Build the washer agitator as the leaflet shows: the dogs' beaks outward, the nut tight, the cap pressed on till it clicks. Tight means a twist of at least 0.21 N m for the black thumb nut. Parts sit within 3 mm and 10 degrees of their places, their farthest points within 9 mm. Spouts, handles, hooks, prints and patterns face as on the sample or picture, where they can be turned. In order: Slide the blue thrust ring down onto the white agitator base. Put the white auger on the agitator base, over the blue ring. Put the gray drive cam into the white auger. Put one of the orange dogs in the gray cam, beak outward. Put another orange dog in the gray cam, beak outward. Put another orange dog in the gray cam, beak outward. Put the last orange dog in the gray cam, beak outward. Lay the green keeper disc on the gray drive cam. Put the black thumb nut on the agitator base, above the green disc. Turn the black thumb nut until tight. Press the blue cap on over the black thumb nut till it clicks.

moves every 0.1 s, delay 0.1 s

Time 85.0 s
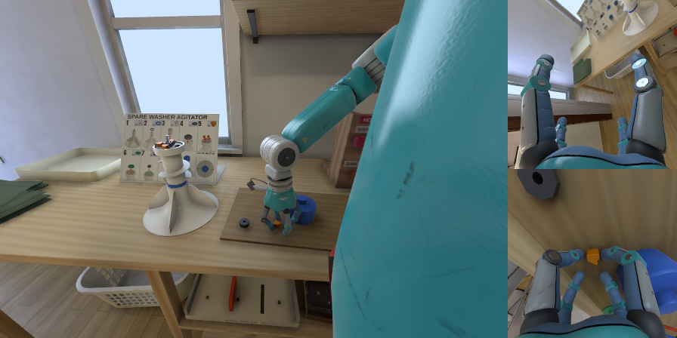C525 R518587341510600500598490520035t500476623i524500623m500524623r476500624e568489356 L400479219471548583596515524126t500573623i573500623m500427623r427500623e423461103 E443526

Rr502500500
Rt500505498i493500497m500493497r508500497
Rt500502500i498500500m500497500r502500500
Rt500505498i492500497m500493497r509500496
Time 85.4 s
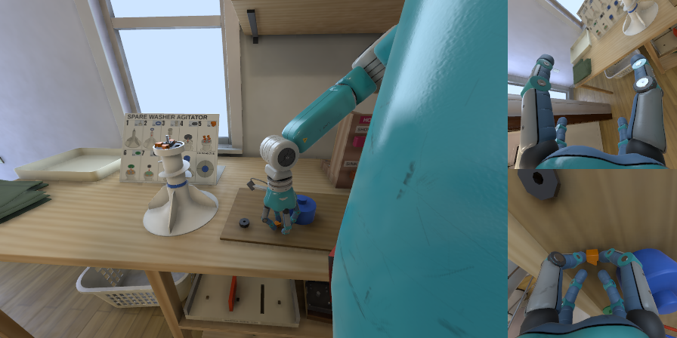C525 R518587341510600500597490520025t500481622i519500622m500519622r482500622e568489356 L400479219471548583596515524126t500573623i573500623m500427623r427500623e423461103 E443526

Rt500511495i484500493m500486494r515500493
Rt500515492i478500488m500480489r521500488
Rt500513493i481500490m500486492r514500492
R500496500t500510495i485500492m500496498r504500498
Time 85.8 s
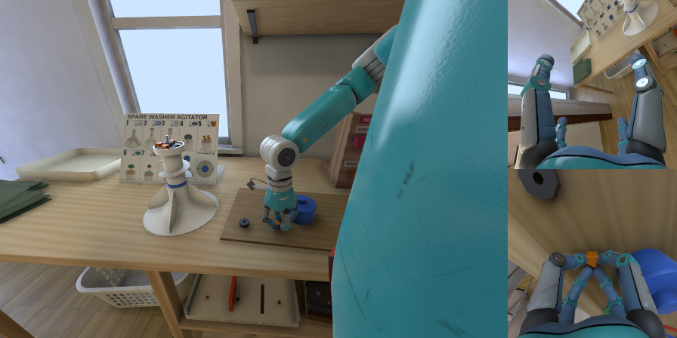C525 R518587341510600500597490520012t500482622i517500622m500507617r495500616e568489356 L400479219471548583596515524126t500573623i573500623m500427623r427500623e423461103 E443526

R500491500t500508496i488500494m500499500r500500501
R500487500t500507497i490500495m500501500r498500501
R501486500t500506498i491500496m500501501r498500501
R501489500t500505498i492500497m500502501r497500501
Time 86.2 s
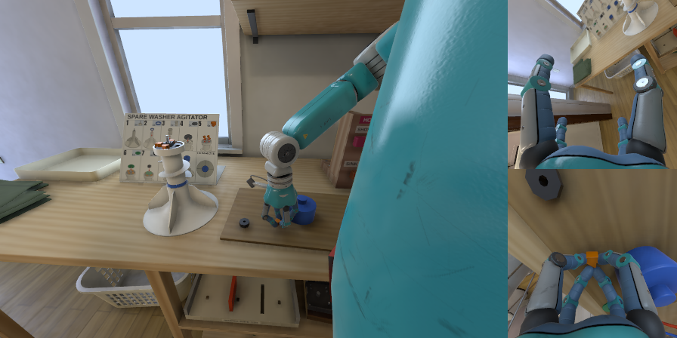C525 R518583341510600500598490520014t500482622i517500622m500509618r494500618e569486356 L400479219471548583596515524126t500573623i573500623m500427623r427500623e423461103 E443526

Ri493500497m500502501
Rt500505498i494500498m500502501r497500502
R500499499t500504498i495499498m500503501r497500501
Ri495499498r497500501
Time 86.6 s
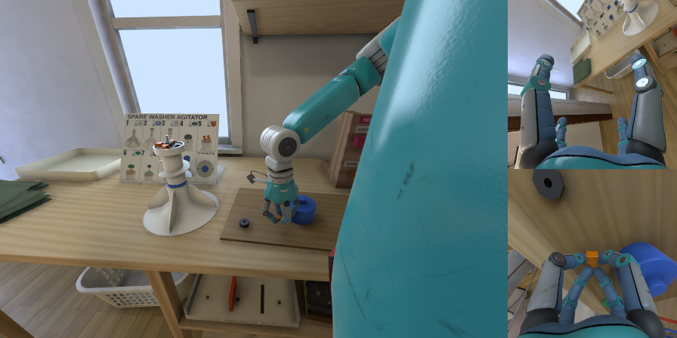C525 R518581341510600500598490520016t500481622i518500622m500511619r491500619e569485356 L400479219471548583596515524126t500573623i573500623m500427623r427500623e423461103 E443526

R498494501501499502500t500503499i496499498m500503501r497500501
R493487504503498504500t500504498i495499497m500501500r499500500
R485479507506496507500t500507497i491499496m500497499r503500499
R477471512509493511500t500508496i489499495m500495497r506500497
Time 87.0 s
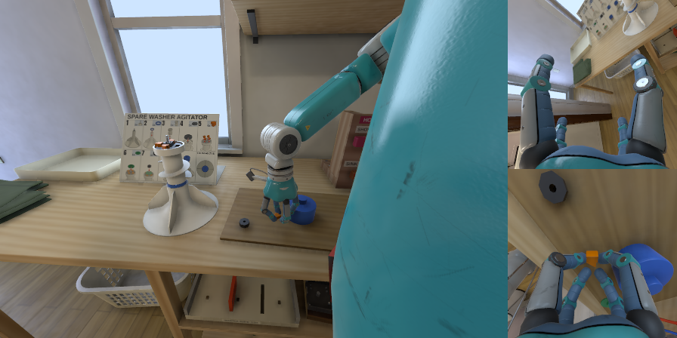C525 R516578342506600503597494522019t500481622i518500622m500513620r488500620e570483356 L400479219471548583596515524126t500573623i573500623m500427623r427500623e423461103 E443526

R471465515510490512500t500510495i487499494m500492496r508500496
R467462516511489511500i487499494m500495497
R465462516510488508500t500508496i488499494m500497499r503500498
R464462517509487505500i489499495m500499500r501500500
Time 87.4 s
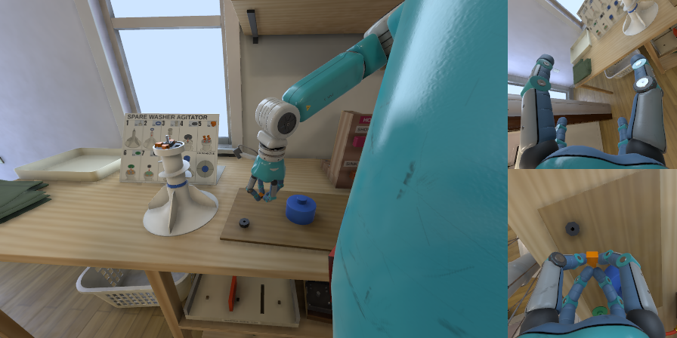C525 R503563349488598518593505536013t500482622i517500622m500508617r494500617e570476356 L400479219471548583596515524126t500573623i573500623m500427623r427500623e423461103 E443526

R461463517507486501500t500507497i489499495
R460464517506485497500i490499496r499500500
R458464516504486493500i490499496m500499500e465497507 Le500500501
R457465515502487490500t500507497i491499496m500501500
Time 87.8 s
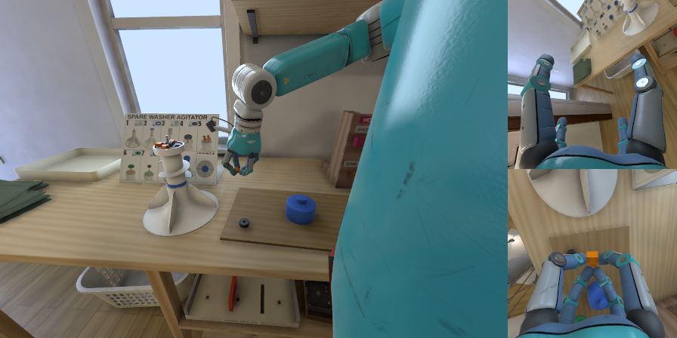C525 R486548356484596524583500555014t500482622i517500622m500509618r493500618e559475359 L400479219471548583596515524126t500573623i573500623m500427623r427500623e423461103 E443526

R456468513500489487500i491499496
R454469512498491485500t500506497i491499496
R453471511496493483500t500507497i491499496m500499500
R453473509495495482500t500508496i489498495m500498499r501500499
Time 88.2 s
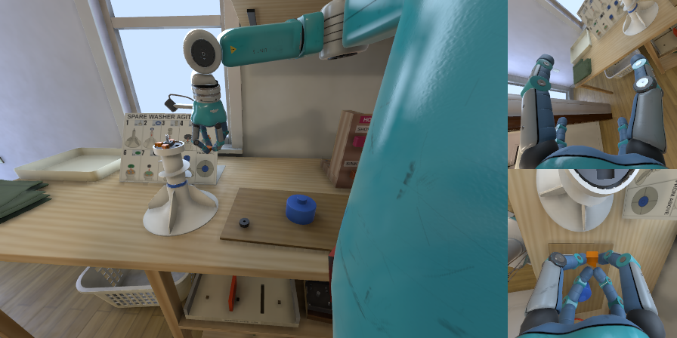C525 R467534362500598522572485567015t500482622i517500622m500510618r493500617e534475359 L400479219471548583596515524126t500573623i573500623m500427623r427500623e423461102 E443526

R456479506496497483500i489498495m500497499r502500499
R461486505496499485500i489498495
R473496503497500489500i489498495
R489508501i489498495r501500500
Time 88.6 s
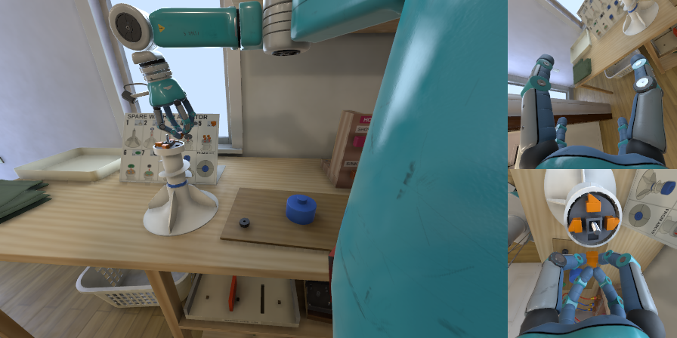C525 R449527365522596515564474572013t500482622i517500622m500509618r493500617e508474351 L400479219471548583596515525126t500573623i573500623m500427623r427500623e424461103 E443526

R499512501i489498495m500499499
R502507501t500507497i489498495
Ri490498495
Ri490498495
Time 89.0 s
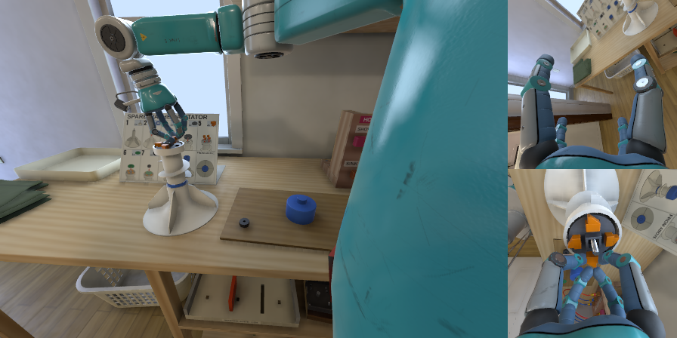C525 R447530365525596515564473572013t500482622i517500622m500509618r493500618e506476350 L400479219471548583596515524126t500573623i573500623m500427623r427500623e423461102 E443526

R501499500i490498496m500500501r500500501
Ri491498496
Ri491498496
R502499499t500506497i492498496
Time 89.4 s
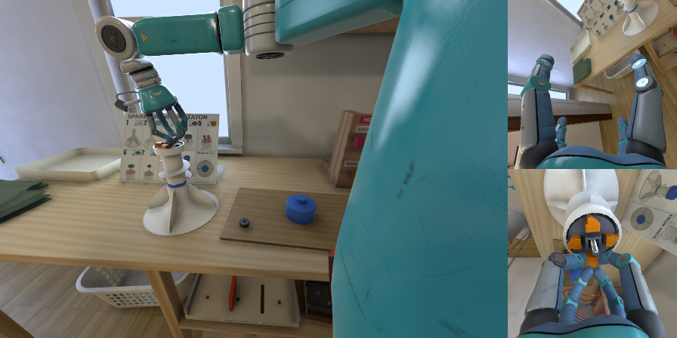C525 R448530365524596515564472572014t500482622i517500622m500510619r493500619e506476350 L400479219471548583596515524126t500573623i573500623m500427623r427500623e423461102 E443526

Rt500505498i493498497m500501500r499500500
Ri494498497m500502500r497500500
Rt500504499i495498498m500503501r497500501
Rt500504498i495498498
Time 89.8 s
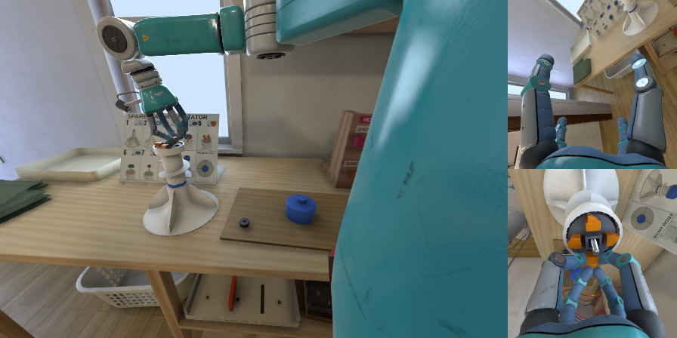C525 R448531365524596515564472572016t500482622i518500622m500511619r491500619e507476350 L400479219471548583596515524126t500573623i573500623m500427623r427500623e423461102 E443526

R501499500500499500500t500507497i491498496m500499499r501500499
R502500502501496502500i492497497r502500499
R503502503501494504500i492497497
R502503502501496504500i491497496m500498499r502500499
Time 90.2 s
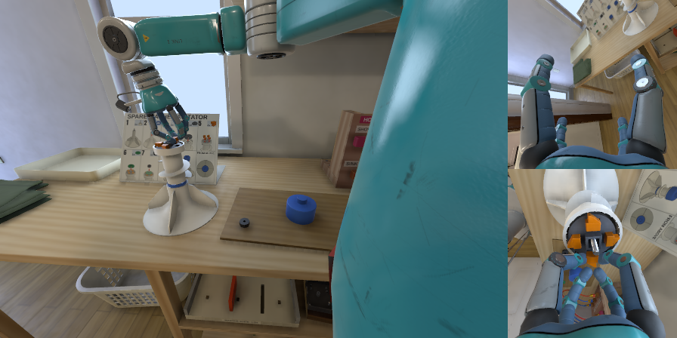C525 R448531366522596517562473574015t500482622i518500622m500511619r491500618e509476352 L400479219471548583596515524126t500573623i573500623m500427623r427500623e424461102 E443526

R501503501i490497496
R500501499i491497496m500499500
R499500498499500501500i492497496r499500500
R501501499496500505500t500506498i492497497m500501501r499500501
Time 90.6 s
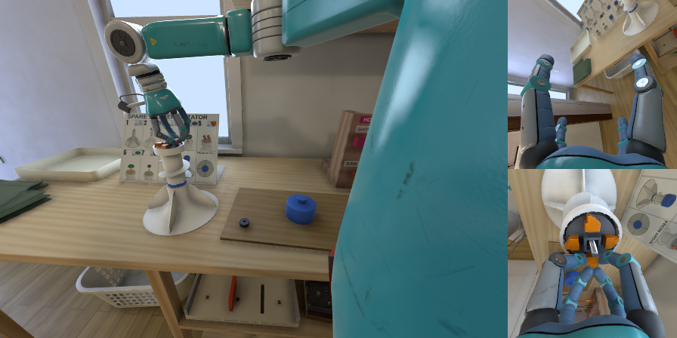C525 R448532366519597518561474575014t500482622i518500622m500510618r492500618e510477352 L400479219471548583596515524126t500573623i573500623m500427623r427500623e424461102 E443526

R504502502493500510500t500505498i493497497
R505503503492500512500i493497498r499500501
R504503502492500511500i494497498m500502501r498500501
R502501501495500507500t500504498i496498498m500503501r497500501
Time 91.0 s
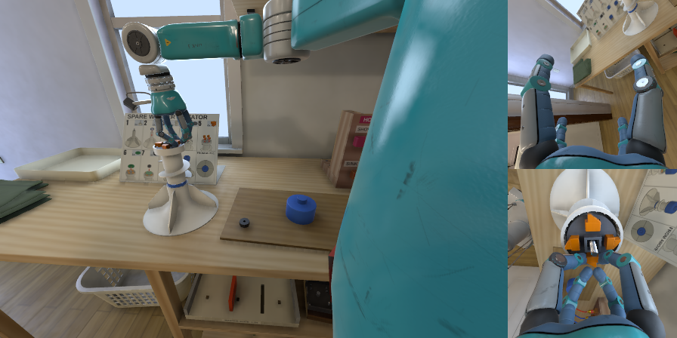C525 R449534366505600508563490577015t500482622i518500622m500510619r491500619e519478356 L400479219471548583596515524126t500573623i573500623m500427623r427500623e423461102 E443526

Rt500503499i497498499m500504502r496500502
Rt500502499i497498499m500504502
Rt500504498i495498498m500501500r499500500
Ri494498497m500499499r501500499
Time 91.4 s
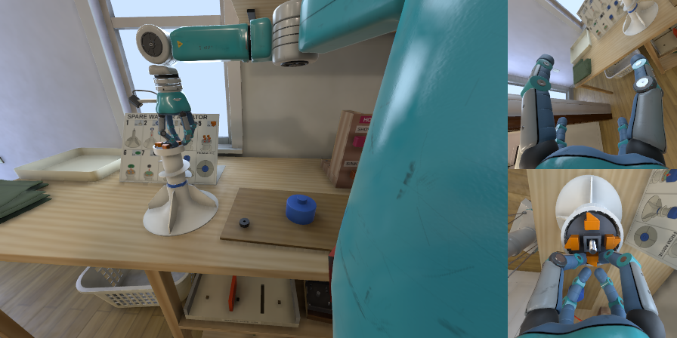C525 R449534366501600505563495577019t500482622i519500623m500514621r488500621e520479356 L400479219471548583596515524126t500573623i573500623m500427623r427500623e423461103 E443526

Ri494498497r502500499
Rt500506497i490497496m500496498r504500498
R500499499t500509496i487497494m500493496r507500496
Ri486497493m500492496r508500496
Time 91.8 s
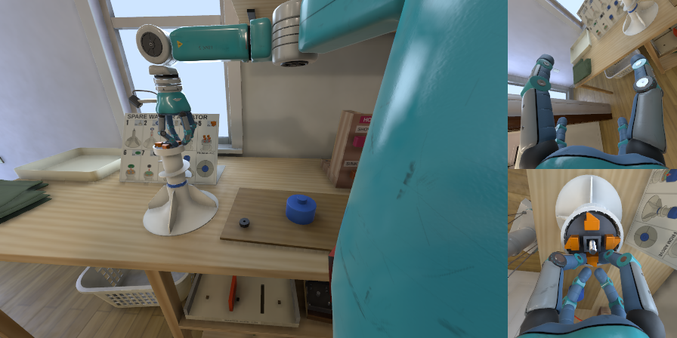C525 R449534366501600505563495577016t500482622i518500622m500512619r490500619e520479356 L400479219471548583596515524126t500573623i573500623m500427623r427500623e423461103 E443526

Ri486497494m500495498r505500498
Ri487497494m500498499r502500499
R500499500t500507497i489497495m500500501r500500501
Rt500504499i494499498m500499500r500500499
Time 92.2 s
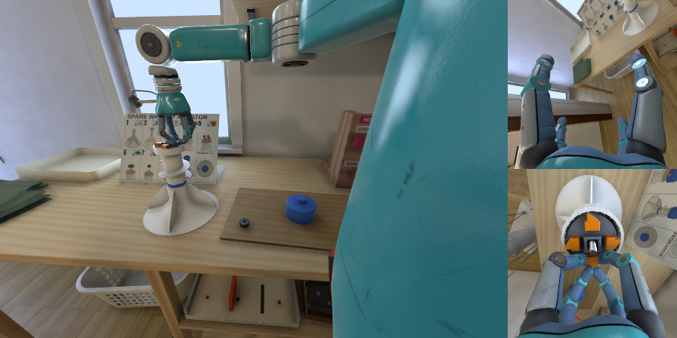C525 R449534366501600505563495577012t500483622i518500622m500508618r494500617e520479356 L400479219471548583596515524126t500573623i573500623m500427623r427500623e423461102 E443526

Rt500501500i499500500m500500499r500500499
Rt500499500i501500500m500501499r499500499
Rt500497499i502500499m500503499r498500500
Rt500496499i503500499m500504500r496500500
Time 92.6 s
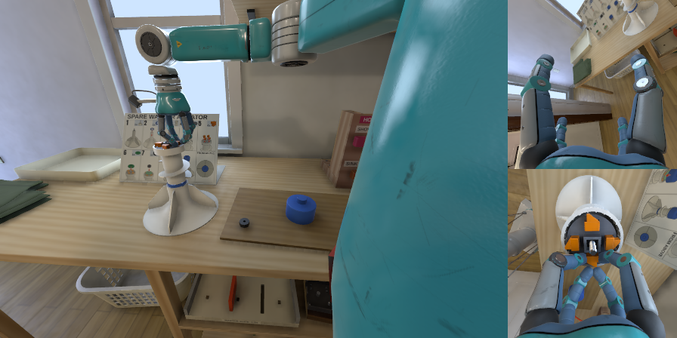C525 R449534366501600505563495577015t500481622i520500623m500510618r493500617e520479356 L400479219471548583596515524126t500573623i573500623m500427623r427500623e423461103 E443526

Rt500497500r497500501
Rt500497501i503500500m500502501
Ri501500500
R501494499
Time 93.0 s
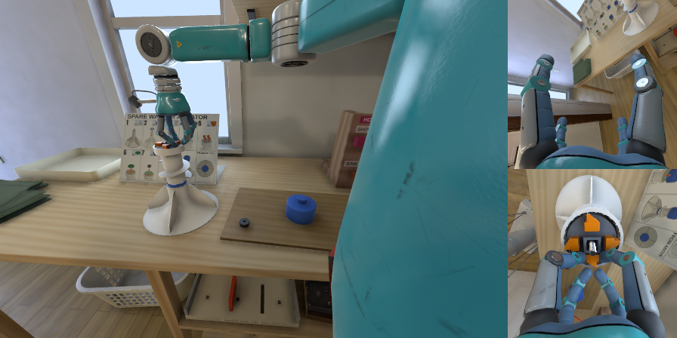C525 R449534366501600505563495577021t500478622i523500622m500513618r490500618e520479356 L400479219471548583596515524126t500573623i573500623m500427623r427500623e423461103 E443526

R501486499i499500500
R505476497502501503500t500502501i498500501m500507505r491500505
R513469492506502508500t500500501i502500501m500509505
R525477487508503513500t500504499i495500499m500501502r499500502
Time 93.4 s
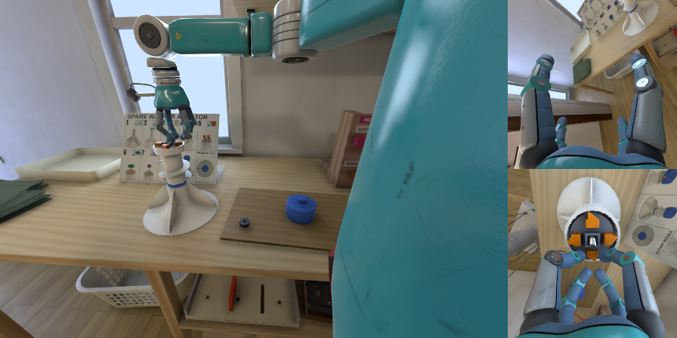C525 R450528365498600507564496577025t500478623i522500623m500516621r486500620e526474358 L400479219471548583596515524126t500573623i573500623m500427623r427500623e424461102 E443526

R538497482509503515500t500502500i498500500m500502501r496500501
R546514480508504514500t500506498i492500498m500493498r506500498
R547521481507504513500t500511495i485500493m500485493r513500493
R547523482505504513500t500499501i501500501m500502501r497500501
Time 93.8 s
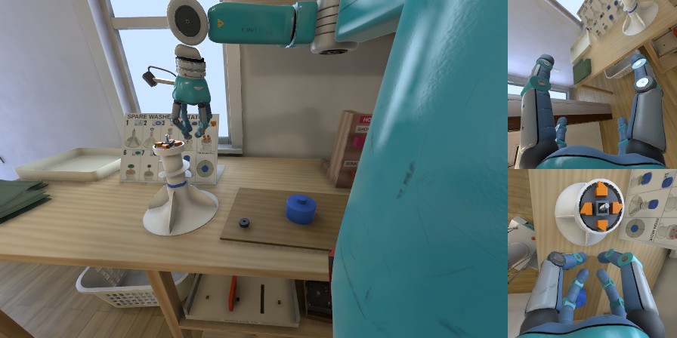C525 R466528358479596520569500572021t500482622i518500622m500516622r485500621e551472360 L400479219471548583596515524126t500573623i573500623m500427623r427500623e423461102 E443526

R547524483504503511500
R547523485502504509500
R547523486501505508500
R546522487499505507500
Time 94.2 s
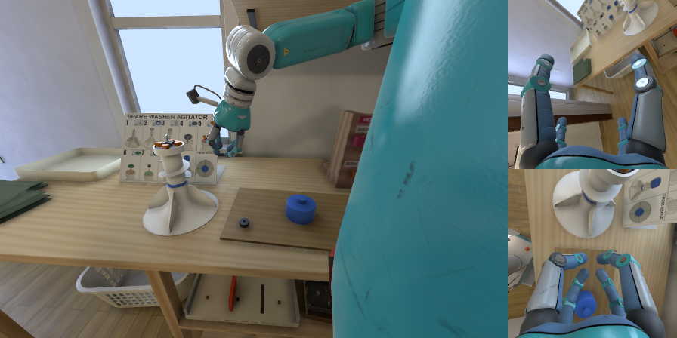C525 R486539352465590527573508568025t500480623i519500623m500518623r482500622e572468355 L400479219471548583596515524126t500573623i573500623m500427623r427500623e423461103 E443526

R543519488498504505500
R538516490497504503500
R526512493497503501500e516492491
R516507496498503500500e512501494
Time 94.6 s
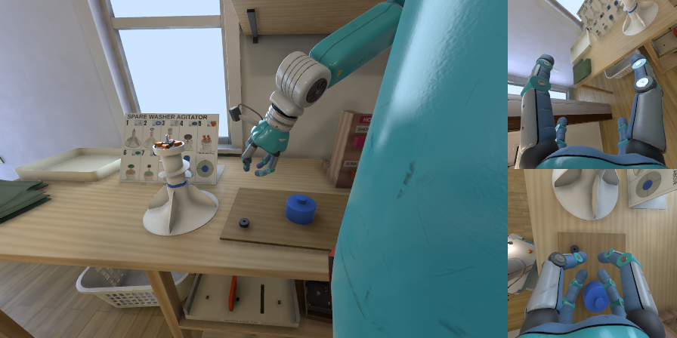C525 R503547347461588526576515563026t500480623i520500623m500519623r481500623e583461349 L400479219471548583596515524126t500573623i573500623m500427623r427500623e423461103 E443526

R512504498e510503495
R512504498499502500500e509501495
R512504498498502500500e507498495
R512504498e505497495
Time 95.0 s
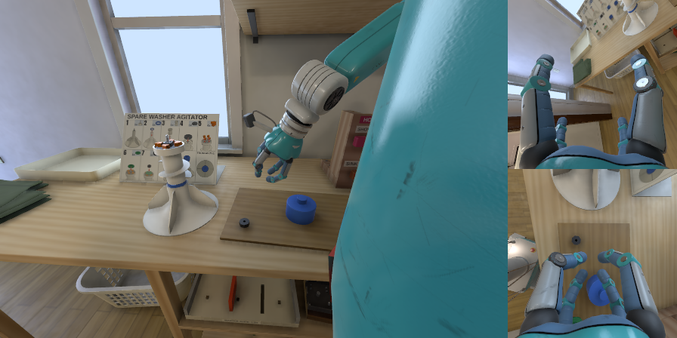C525 R508549346462589526578516560026t500480623i520500623m500519623r481500623e587461347 L400479219471548583596515524126t500573623i573500623m500427623r427500623e423461103 E443526

R512504498499502500500e503494496
R511504497498502500500e501493497
R514505496498502500500e499488497
R525510494496504499500e490476497
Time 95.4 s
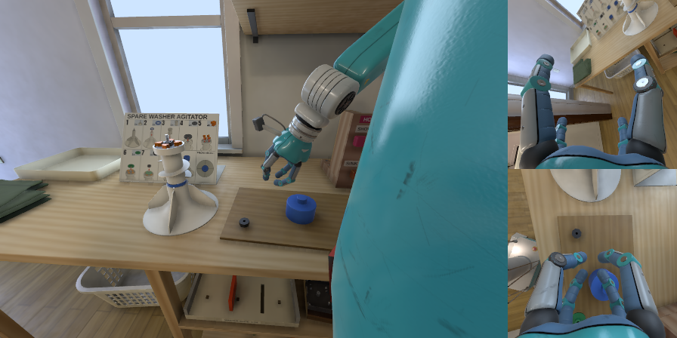C525 R512551344462589524580518558026t500480623i520500623m500519623r481500623e587457345 L400479219471548583596515524126t500573623i573500623m500427623r427500623e423461103 E443526

R534514491494506498500e480469498
R536515490493506497500e483477499
R534515491493507496500e497493498
R533515493493507495500e509503497
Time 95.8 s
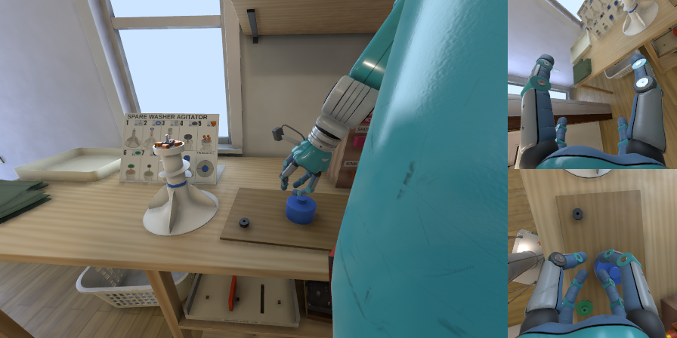C525 R526558341468593520585519550026t500480623i520500623m500519623r481500623e582449345 L400479219471548583596515524126t500573623i573500623m500427623r427500623e424461103 E443526

R532514492493507495500e513506496
R531513490494507495500e512506497
R530513489494507494500e509505498
R535517489493509493500e507507499
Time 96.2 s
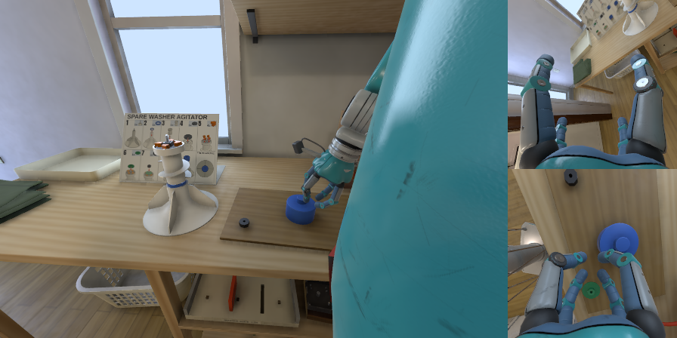C525 R540564337476596514591517538026t500480623i520500623m500519623r481500623e587451343 L400479219471548583596515524126t500573623i573500623m500427623r427500623e423461103 E443526

R540521488492511491500
R542525486492512489500
R540527487492512489500
R530525489494510490500
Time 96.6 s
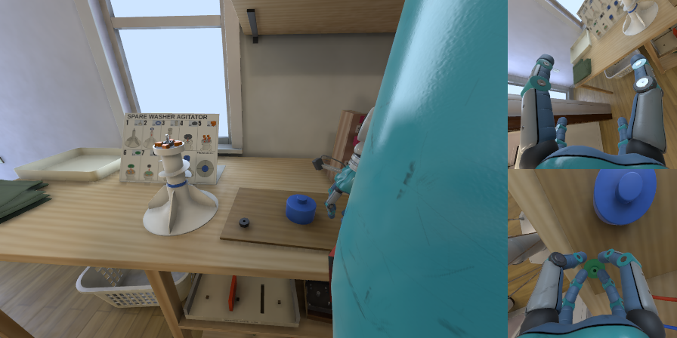C525 R556574332491599505597508521026t500480623i520500623m500519623r481500623e589457344 L400479219471548583596515524126t500573623i573500623m500427623r427500623e423461103 E443526

R517520493496508493500
R508513496497505496500
R503505499499502498500
hold
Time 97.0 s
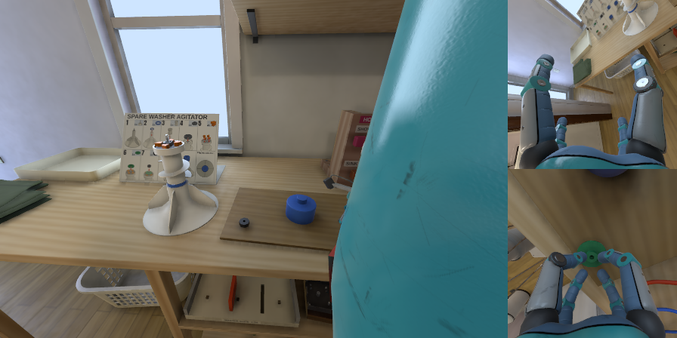C525 R563582329500600500599500511026t500480623i520500623m500519623r481500623e591463345 L400479219471548583596515524126t500573623i573500623m500427623r427500623e423461103 E443526

hold
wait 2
R499498501
hold
hold
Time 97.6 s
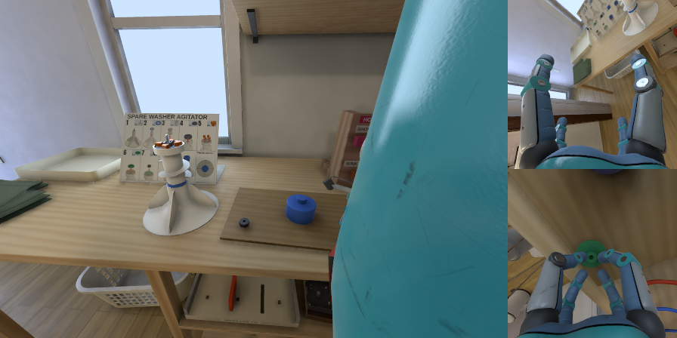C525 R563582329500600500599500512026t500480623i520500623m500519623r481500623e591463345 L400479219471548583596515524126t500573623i573500623m500427623r427500623e423461103 E443526

hold
R500506499
R500512498
R501513498
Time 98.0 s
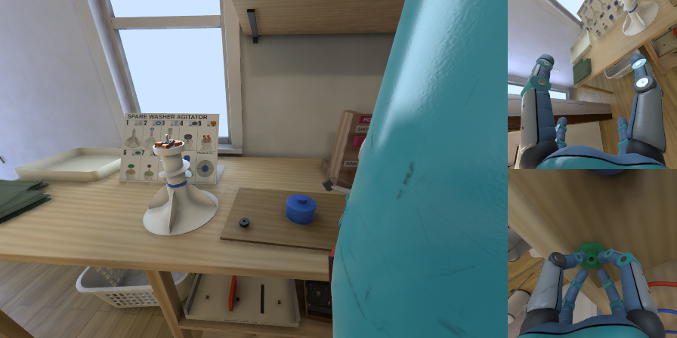C525 R563584329500600500599500512026t500480623i520500623m500519623r481500623e591467345 L400479219471548583596515524126t500573623i573500623m500427623r427500623e423461103 E443526

R501511499
R500506499
R500502500
hold
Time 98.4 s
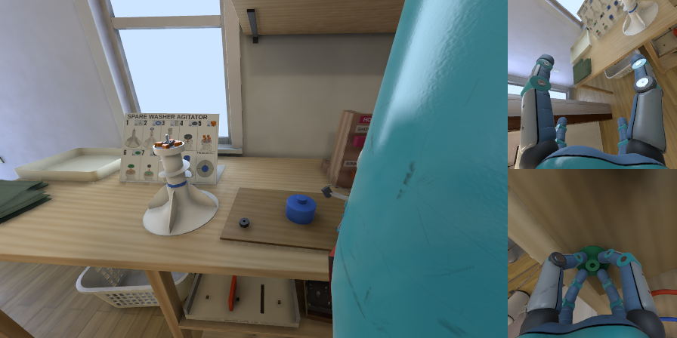C525 R563587329500600500599500512025t500481623i520500623m500519623r481500623e592470345 L400479219471548583596515524126t500573623i573500623m500427623r427500623e423461103 E443526

Rt500504500i496500500m500496500r503500500
Rt500505500i495500500r504500500
Rm500496500
Rt500503500i496500500m500496500r504500500
Rt500502498i496500498m500496498r503500498
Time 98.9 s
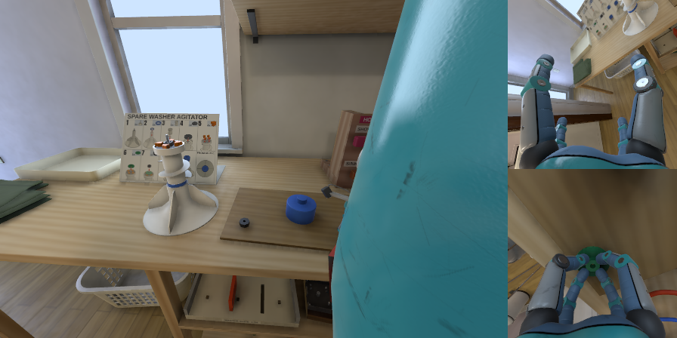C525 R563587329500600500599500512018t500485623i516500623m500516623r484500623e592470345 L400479219471548583596515524126t500573623i573500623m500427623r427500623e423461103 E443526

Rr503500498
R501500500
R500494499t500502499m500498499r502500499
R500489499
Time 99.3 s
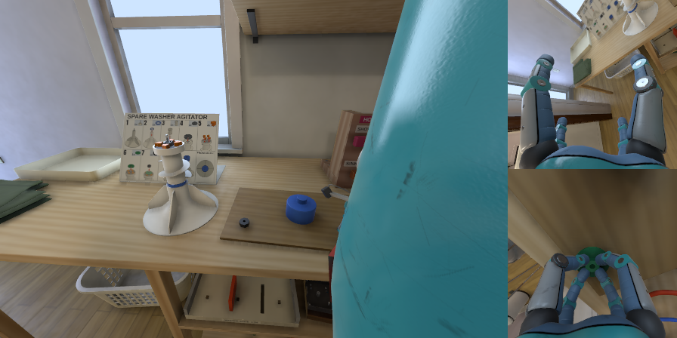C525 R563587329500600500599500512017t500485622i515500622m500515622r485500622e592469345 L400479219471548583596515524126t500573623i573500623m500427623r427500623e423461102 E443526

R500486500
R500487500
R501491500
hold
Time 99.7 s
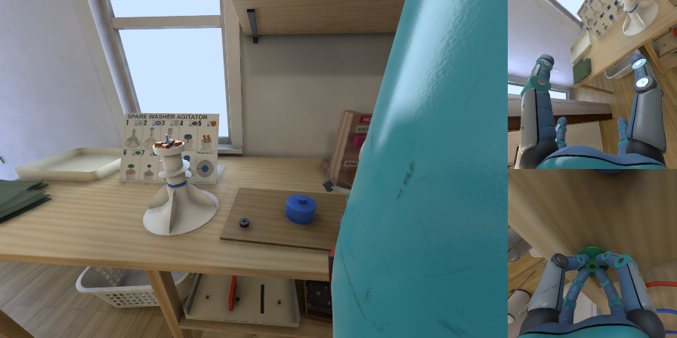C525 R563582329500600500599500512017t500485622i515500622m500515622r485500622e591464345 L400479219471548583596515524126t500573623i573500623m500427623r427500623e423461103 E443526

R500499500
hold
R499498501
R494494503501500502500
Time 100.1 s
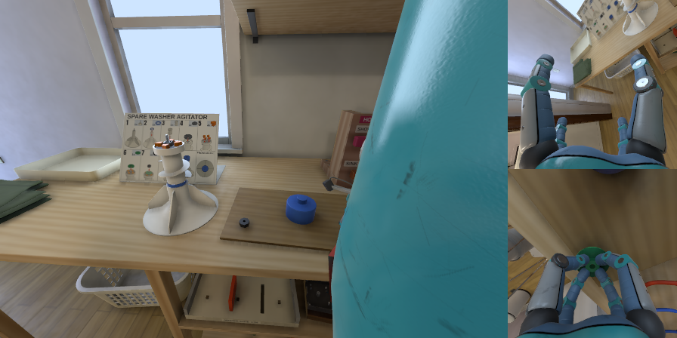C525 R563582329500600500599500512017t500485622i515500622m500515622r485500622e591464345 L400479219471548583596515524126t500573623i573500623m500427623r427500623e423461103 E443526

R486488505503499504500
R473482509505499507500
R463478514506499510500
R458477517507497511500
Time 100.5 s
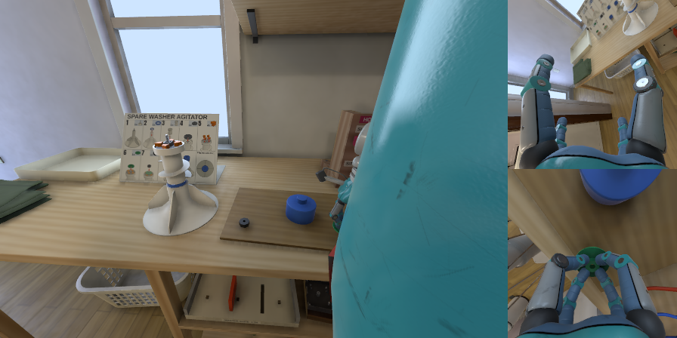C525 R552576333490599506599509513017t500485622i515500622m500515622r485500622e589459345 L400479219471548583596515524126t500573623i573500623m500427623r427500623e423461103 E443526

R456477519507495511500
R455477519508494510500
R455477520508493509500
R454478520509490507500
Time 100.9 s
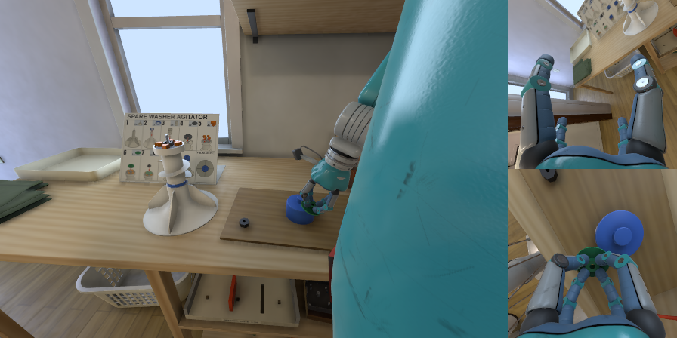C525 R533566341475596516595521523017t500485622i515500622m500515622r485500622e588457345 L400479219471548583596515524126t500573623i573500623m500427623r427500623e423461103 E443526

R454478520509488506500
R455478519509486504500
R455477519510485502500
R456477518510485500500
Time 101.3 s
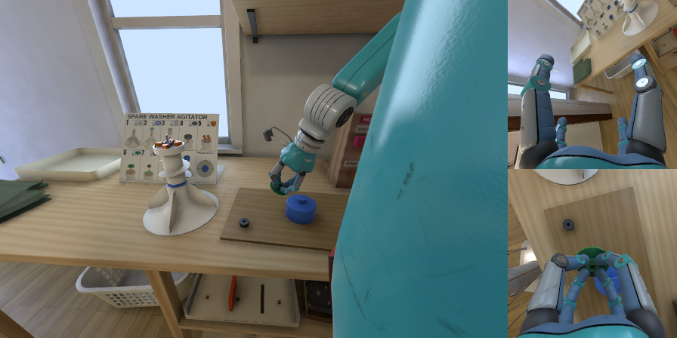C525 R513557350466591523587522545017t500485622i515500622m500515622r485500622e586462348 L400479219471548583596515524126t500573623i573500623m500427623r427500623e423461103 E443526

R457477517509484499500
R457477517508483497500e482517512
R456477516507483495500e477518514
R455477516506484494500e472522514
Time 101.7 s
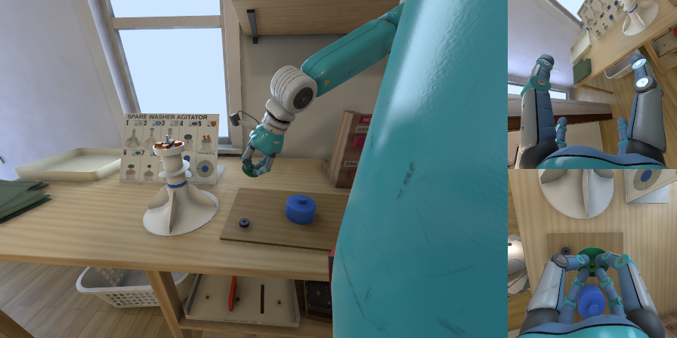C525 R494548357463590525574512567017t500485622i515500622m500515622r485500622e579470353 L400479219471548583596515524126t500573623i573500623m500427623r427500623e423461102 E443526

R454476515505484492500
R454475514503485491500
R453474513501486490500
R453474511498488489500
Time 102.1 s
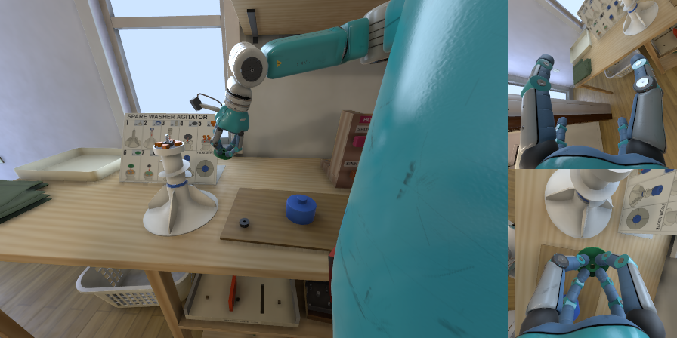C525 R474537364470593521558500582017t500485622i515500622m500515622r485500622e561478358 L400479219471548583596515524126t500573623i573500623m500427623r427500623e423461103 E443526

R453473509496489488500
R452473507495491487500
R452474504493492487500
R453477500492494487500
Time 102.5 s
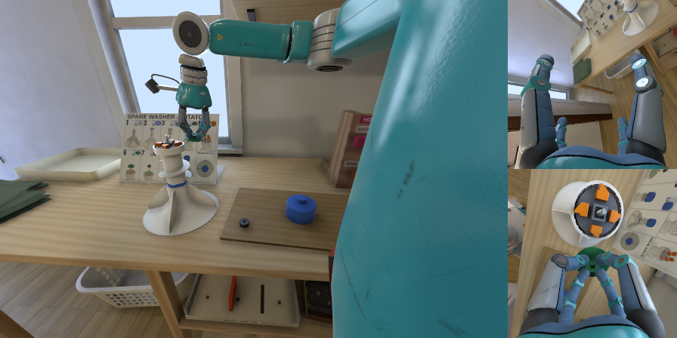C525 R453526367486598510545497589017t500485622i515500622m500515622r485500622e533480359 L400479219471548583596515524126t500573623i573500623m500427623r427500623e423461102 E443526

R456482497492495488500
R471495495495497491500i497499499r502499500
R486506496497498495500i497499499r502499500
R497507499499499498500i497499499r502499499
